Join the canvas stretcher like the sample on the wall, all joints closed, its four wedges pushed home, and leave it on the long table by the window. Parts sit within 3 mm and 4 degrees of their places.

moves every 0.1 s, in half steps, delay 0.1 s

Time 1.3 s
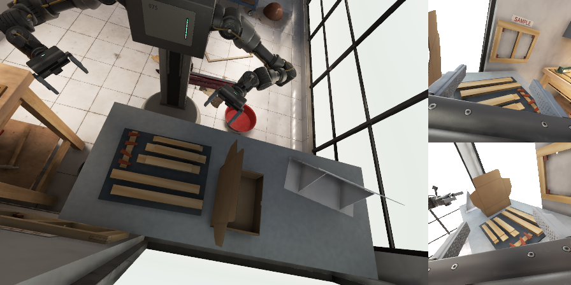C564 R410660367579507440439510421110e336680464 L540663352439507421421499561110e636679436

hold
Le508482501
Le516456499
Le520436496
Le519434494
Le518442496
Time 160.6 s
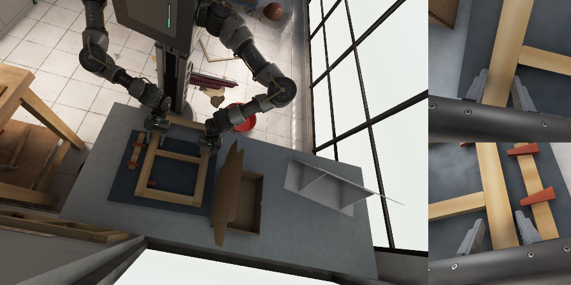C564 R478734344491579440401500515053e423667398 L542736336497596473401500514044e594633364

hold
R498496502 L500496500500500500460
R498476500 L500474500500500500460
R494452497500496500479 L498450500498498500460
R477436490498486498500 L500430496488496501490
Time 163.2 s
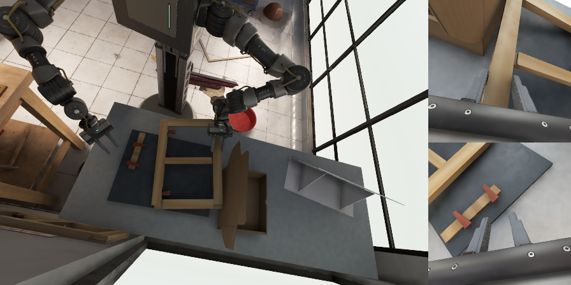C564 R437720328549577458434501425032e367647403 L553715334504575434400501495041e611632381

R506498501 L506498505 B500500543
B500500530
L498496502
R490500501 L490496499500500502500
L490496499
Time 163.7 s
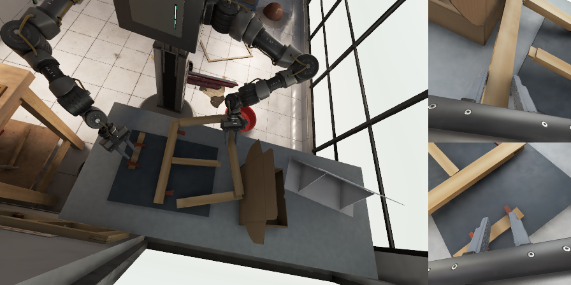C564 R457720324553577464444501417032e377647390 L571716344512575435402500483041e621632397

R496500500
hold
hold
hold
hold
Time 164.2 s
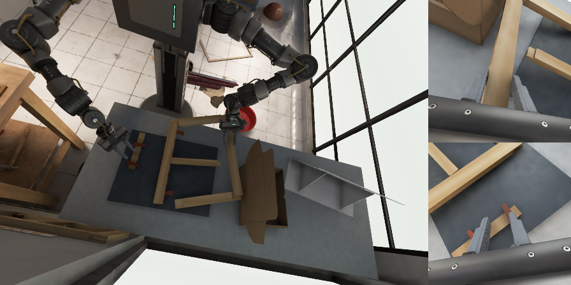C564 R455720324553577464443501418032e376647390 L569716343511575435401500483041e621632397

R483510490500484500500
R472520481500468500500 L498496502500500502500
R466522477498462500500
R472518481498468500500
R481510490498480500500
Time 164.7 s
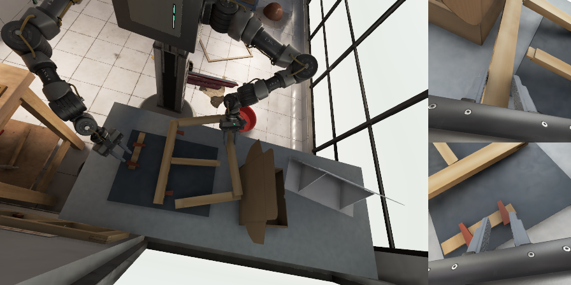C564 R452723321557577471454501411032e379646389 L569715343511575435401500483041e621632397

L498496502500500502500
hold
R500498500 L498496502
hold
R504508498
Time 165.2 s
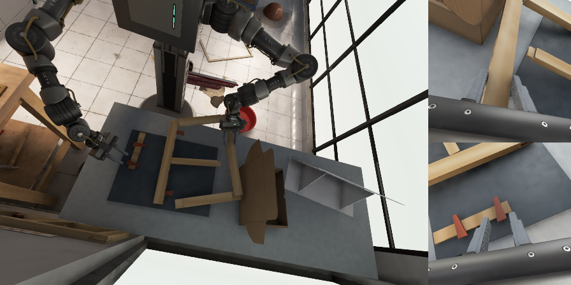C564 R449724319561576478465500406032e381646388 L569715343511575435401500483041e621631397

R510522497
R512532497
R510534497
R508532497
R506528499500500502500
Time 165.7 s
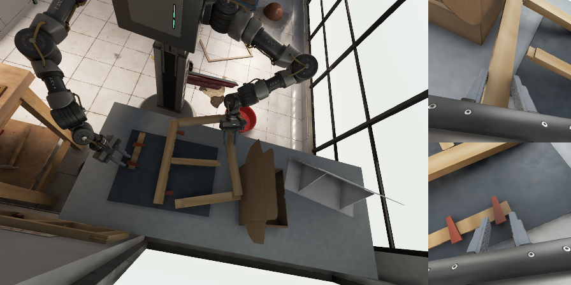C564 R451730319561576478465500406032e385649388 L569715343511575435401500483041e621631397

R502520500
R502510500
hold
hold
R498500502500500500467
